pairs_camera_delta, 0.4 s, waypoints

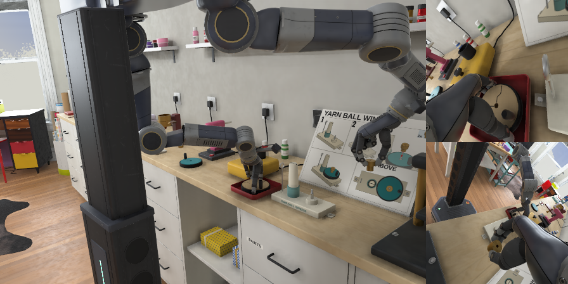R 444 54 955, 6 96 26, -94 -3 33, 19, tips 15 31 124, 23 63 125, 6 66 125, -10 43 56, -22 42 51. L 165 159 1278, 6 96 26, -30 27 -92, 96, tips 14 14 122, 21 -106 124, 4 -105 125, -13 -101 122, -27 -97 106. Base. Camera 522, -6 -96 -26

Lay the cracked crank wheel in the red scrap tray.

R: position x=+0 y=+0 z=+0 grip=-15 thumb thumb_x=+1 thumb_y=+14 thumb_z=-4 index index_x=-1 index_y=-5 index_z=-1 middle middle_x=+0 middle_y=-9 middle_z=-3 ring ring_x=+0 ring_y=-1 ring_z=+0 little little_x=+0 little_y=+0 little_z=+0 | L: position x=+0 y=+0 z=+0 rotation rx=+0.1 ry=-0.1 rz=+0.1 thumb thumb_x=+0 thumb_y=+4 thumb_z=-2 index index_x=+0 index_y=-4 index_z=-2 middle middle_x=+0 middle_y=-4 middle_z=-2 ring ring_x=+0 ring_y=-4 ring_z=+0 little little_x=+0 little_y=-3 little_z=-1 | base forward=+0 left=+0 turn_left=+0.0
